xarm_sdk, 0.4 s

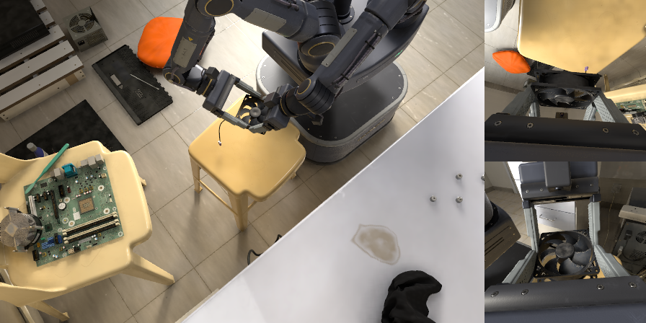R 66 -434 576, 79 45 -42, 50 -87 0, 91. L 95 -417 571, -53 -30 -79, 50 -87 0, 91. Camera 541 -777 1603, -33 21 -92, 62 79 -4
right.set_servo_cartesian([66.3, -433.8, 575.7, 179.6, -65.0, 30.1])
right.set_gripper_position(705)
left.set_servo_cartesian([95.2, -417.3, 570.8, 180.0, 37.7, 29.8])
left.set_gripper_position(705)

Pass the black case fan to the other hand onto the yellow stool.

right.set_servo_cartesian([66.4, -434.5, 576.0, 179.7, -65.0, 30.4])
right.set_gripper_position(850)
left.set_servo_cartesian([95.5, -417.4, 571.1, 180.0, 37.8, 29.8])
left.set_gripper_position(629)
